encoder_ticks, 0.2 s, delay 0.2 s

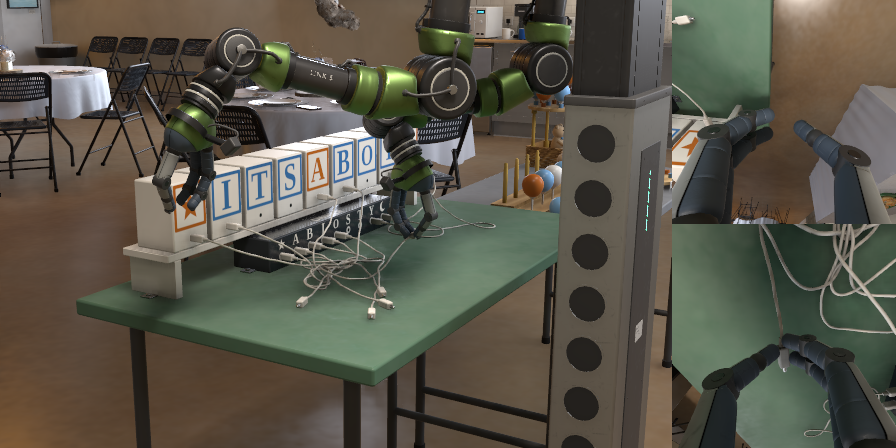R joints -47 -2 84 29 -107 60, 266 36 870, 3 -9 -100, 99 -15 4, 5, tips 0 -13 144, 12 6 146, -12 12 146. L joints 51 1 105 -16 -67 -134, 380 590 1022, 26 0 -97, 0 100 -1, 21, tips 0 19 146, 12 -19 146, -12 -19 146. Torso joints 813. Base. Camera -579 1659 1328, 52 -82 -24, -85 -53 -1
1515,2031,3003,2380,836,2729,5,0,-13,144,12,6,146,-12,12,146,2630,2058,3247,1872,1287,519,21,0,19,146,12,-19,146,-12,-19,146,813,0,0,2048

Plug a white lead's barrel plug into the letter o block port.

1623,1942,3085,2290,800,2606,0,0,-1,139,12,-4,141,-12,2,142,2630,2058,3245,1872,1287,519,21,0,20,146,12,-19,147,-12,-19,147,813,0,0,2048
